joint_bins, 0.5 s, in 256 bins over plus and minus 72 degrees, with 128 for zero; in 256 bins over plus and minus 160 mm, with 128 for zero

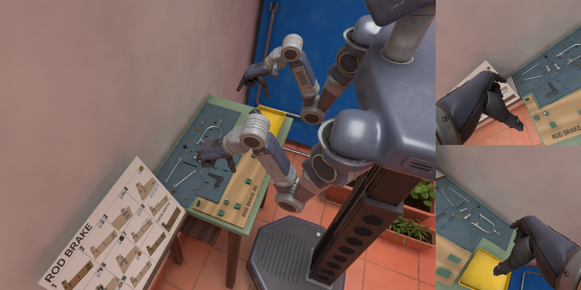R joints 28 21 -29 133 8 -114 9, 400 -204 267, -1 0 -100, 100 0 -1, 70, tips 15 -12 123, 15 104 124, 6 43 75, -10 40 66, -22 39 60. L joints -35 21 31 133 -12 -112 -7, 400 167 267, 0 0 -100, -100 1 0, 72, tips 15 12 123, 15 -106 124, 6 -43 75, -10 -40 66, -21 -39 60. Torso joints 721. Base. Camera 182 673 1005, 25 -60 -76, -93 -38 0

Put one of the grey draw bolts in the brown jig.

128 128 128 129 128 128 128 187 128 128 128 128 128 128 128 128 128 128 128 128 128 128 128 128 128 128 129 128 128 128 190 128 128 128 128 128 128 128 128 128 128 128 128 128 128 128 128 153 104 126
